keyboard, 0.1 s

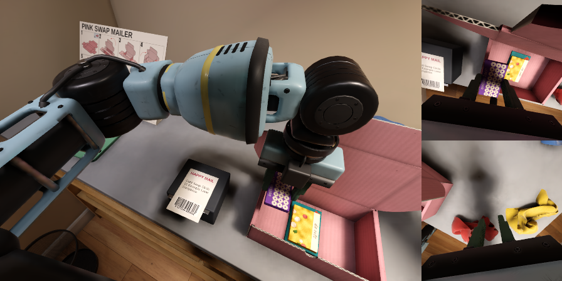R 504 300 114, 3 100 7, 91 -6 42, 28. L 137 327 185, -2 100 -1, 92 1 -39, 44. Base. Head 14 46. Camera 462, 0 72 70, 100 0 0

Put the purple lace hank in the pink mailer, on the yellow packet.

L> d20 f11 s9 e1 x3
